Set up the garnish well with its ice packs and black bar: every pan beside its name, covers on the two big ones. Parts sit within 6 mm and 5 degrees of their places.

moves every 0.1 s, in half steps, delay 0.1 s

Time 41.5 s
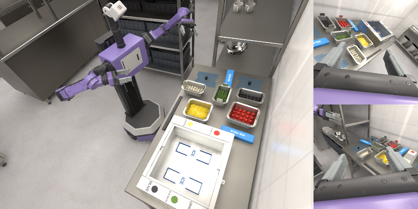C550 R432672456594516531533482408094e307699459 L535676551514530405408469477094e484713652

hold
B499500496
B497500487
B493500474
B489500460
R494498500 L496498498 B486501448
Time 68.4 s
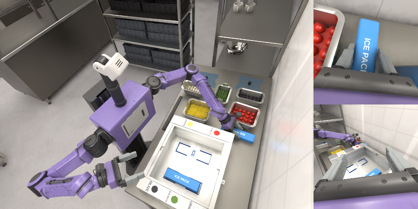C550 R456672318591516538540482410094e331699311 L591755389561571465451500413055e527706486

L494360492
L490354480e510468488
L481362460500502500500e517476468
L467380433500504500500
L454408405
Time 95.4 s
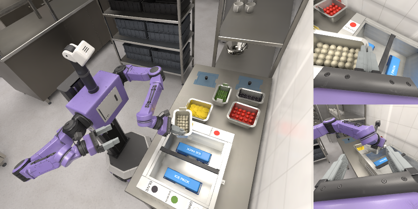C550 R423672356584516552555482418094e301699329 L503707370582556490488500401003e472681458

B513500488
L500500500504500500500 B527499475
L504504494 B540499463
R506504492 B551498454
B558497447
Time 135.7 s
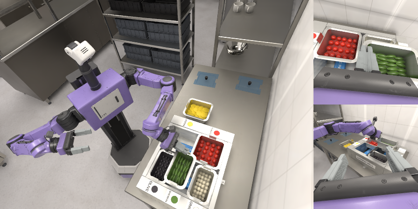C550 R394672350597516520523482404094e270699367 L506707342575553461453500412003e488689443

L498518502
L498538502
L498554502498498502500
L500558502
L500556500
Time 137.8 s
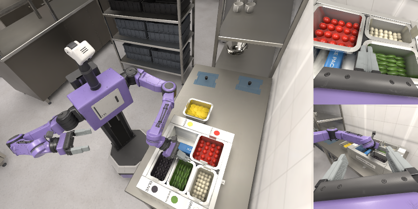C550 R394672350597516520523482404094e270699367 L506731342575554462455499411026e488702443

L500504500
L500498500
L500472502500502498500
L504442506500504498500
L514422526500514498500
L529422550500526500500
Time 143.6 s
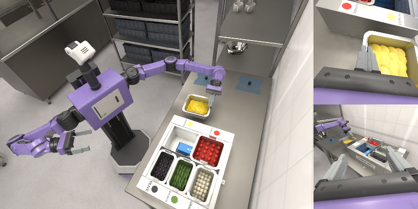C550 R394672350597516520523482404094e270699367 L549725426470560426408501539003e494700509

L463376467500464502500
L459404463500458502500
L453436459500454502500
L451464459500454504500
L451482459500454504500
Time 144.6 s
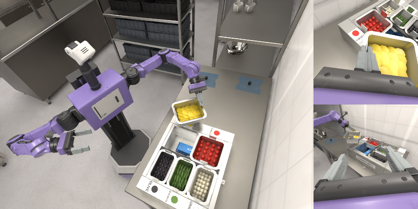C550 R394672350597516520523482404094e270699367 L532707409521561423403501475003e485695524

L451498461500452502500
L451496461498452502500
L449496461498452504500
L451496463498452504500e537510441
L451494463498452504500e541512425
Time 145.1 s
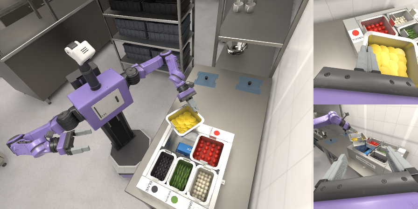C550 R394672350597516520523482404094e270699367 L524707402544561434416502446003e489695520

L451494463496452502500e542510411
L449494463496452502500e538502401
L451494467496454502500e532494401
L453496471496458502500e524488400
L460496475498464502500
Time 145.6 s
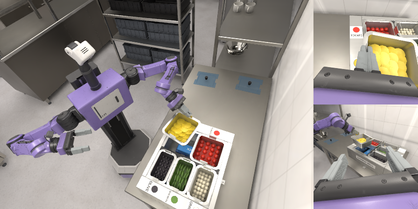C550 R394672350597516520523482404094e270699367 L513707394565561454442501419003e498696497

L468498479498472502500
L476498484498480502500
hold
L492496496496496500500
L496498500
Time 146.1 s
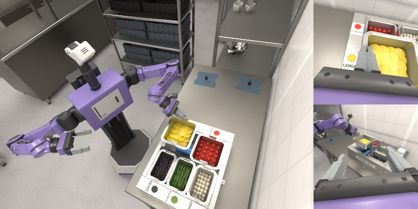C550 R394672350597516520523482404094e270699367 L509707391571561464454501411003e499693487

hold
L498498500496500500500
L498496500
hold
L498500502
L498518502496500500500
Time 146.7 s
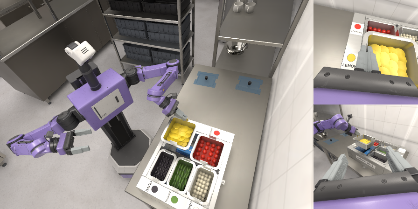C550 R394672350597516520523482404094e270699367 L509707391571560464454500411003e499693487

L496538502494500500500
L496552500
L496558500
L496556500496500502500
L498554502
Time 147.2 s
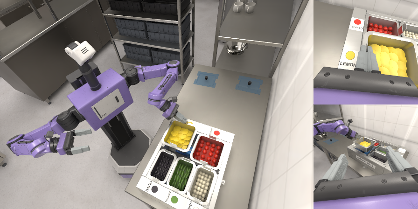C550 R394672350597516520523482404094e270699367 L509717391571560463454499411003e499697489

L498548502
L498544500
L496540500
L496536500
L498530500
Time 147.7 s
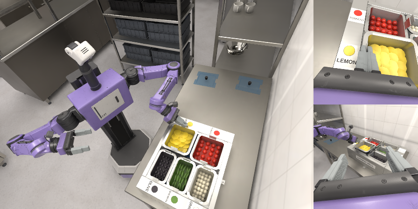C550 R394672350597516520523482404094e270699367 L508727391571560462454498411003e499701490

L498526500e498516504
L498522500e498516502
L498518500e498514502
hold
hold
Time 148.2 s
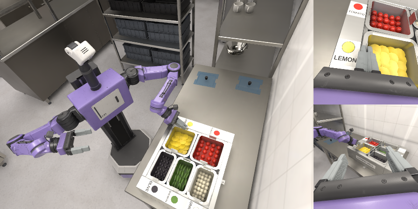C550 R394672350597516520523482404094e270699367 L508732391571560463454499411003e499703490

hold
L498500502500500500540
L500500500500500500540
L500502500500500500538
L500502500
L500498502
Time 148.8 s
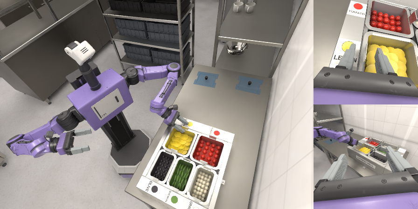C550 R394672350597516520523481404094e270699367 L508732391571560463454499411048e499703490

L500470504
L504440512500496500500
L517422538500486500500
L531426569500476500500
L548454603500464500500
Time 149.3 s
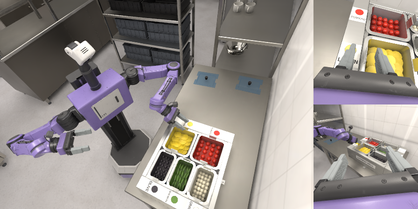C550 R394672350597516520523482404094e270699367 L510723394572560465458499409048e499699493

L558488623500456500500
L562514635500452500500
L562528637500450500500
L560532639500450500500
L560534639502450500500
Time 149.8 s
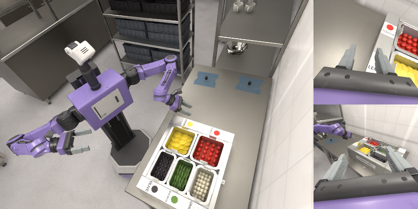C550 R394672350597516520523482404094e270699367 L521722419579560488487498401048e494697509

L560536639502450500500
L558536639502452498500
L558536639502452500500
L556534639502452500500
L556534639500450500500
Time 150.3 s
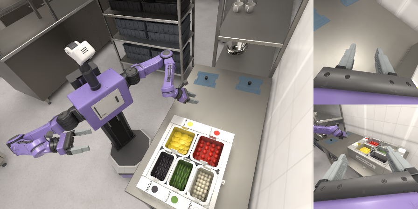C550 R394672350597516520523482404094e270699367 L533729447579559516520499402048e486697524

L556534637500450498500
L554534637502450500500
L554532637502452500500e471494533
Re498494500 L552532637502452500500e474490526
L552532635500452500500
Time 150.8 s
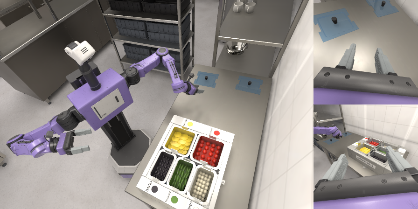C550 R394672350597516520523482404094e270699367 L545736475569559542553499415048e479696532

L552534635500452500500
L552532633500452500500
L550534633502452500500
L548532629502454500500
L544532619502458500500
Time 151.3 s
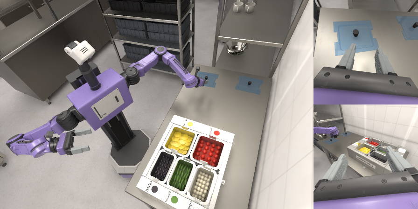C550 R394672350597516520523482404094e270698367 L556743503550559563578500438048e477696534

L540530603500462500500
L531530583500468500500
L525528564500476498500
L515522540500486498500
hold
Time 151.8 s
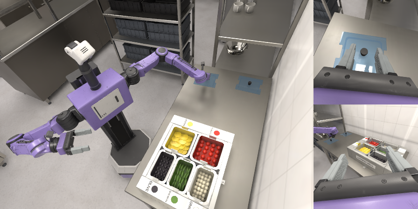C550 R394672350597516520523482404094e270698367 L563749522533559574591500459048e480697531

L502504506500498500500
hold
hold
hold
L504514506
L508526510
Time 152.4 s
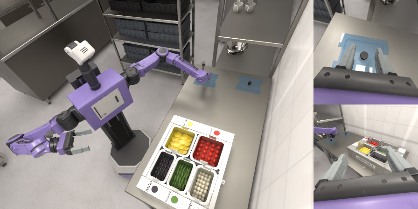C550 R394672350597516520523482404094e270698367 L563750524532559574592500460048e480697531

L508536512
L506538510
L502538506500502502500
L502532502
L500528500
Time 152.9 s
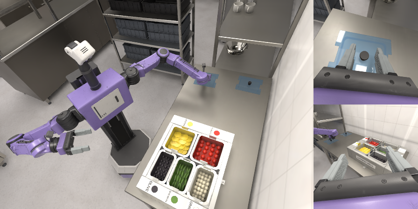C550 R394672350597516520523482404094e270698367 L565757526532559574592500460048e481698530

L500522500500500500500
hold
hold
L500502500
hold
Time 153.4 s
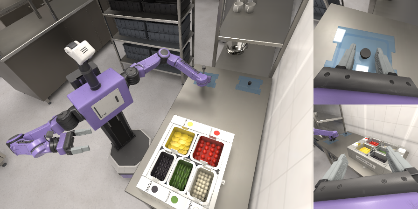C550 R394672350597516520523481404094e270698367 L565761526532559574592500460048e482698529

hold
L500500500500500500460
L500500500500500500460
L500500500500500500460
L500500500500500500476
hold
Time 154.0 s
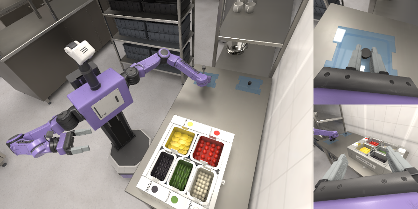C550 R394672350597516520523482404094e270698367 L565761526532559574592500460024e482698529

hold
L500484498
L498454494500502500500
L492426476500508500500
L479412450500516500500
L467418421500524500500
L456434395502532498500
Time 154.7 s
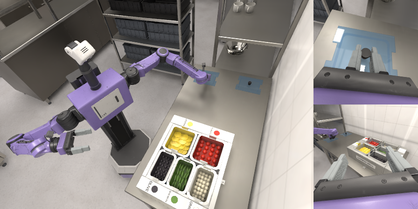C550 R394672350597516520523481404094e270698367 L563750521536559572589500455024e479697532

L452448379502538500500
Re500500498 L448458373502540500500e500490500
L448460369500540500500
L446462369500540500500
L446462367500540500500
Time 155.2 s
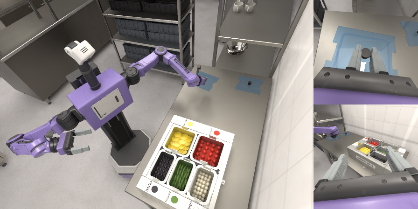C550 R394672350597516520523482404094e270698367 L553739497554558560574500433024e478696533

L446462367500540500500
L446464367500542500500
L446462367500542500500
L444462365500542500500
L444462365500540500500
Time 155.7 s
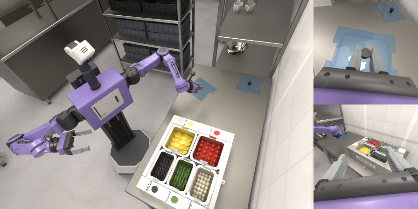C550 R394672350597516520523482404094e270699367 L542732469569558542552500414024e484696526

L444462365500540500500e541506439
Re502506498 L446462367500540500500e541508433
L444462367500542500500e541506427
L444462367500542500500e541500421
L442462367500542500500e539496415
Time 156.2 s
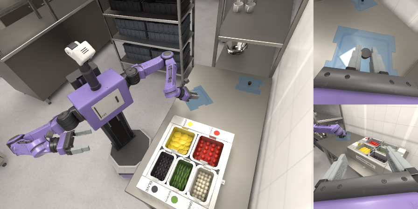C550 R394672350597516520523481404094e270699367 L531724442578559521525501403024e493697512

L442462367500542500500e532496411
L440466365500542500500e530498407
L440472365500542500500
L440480363500542500500
L438488363498542500500
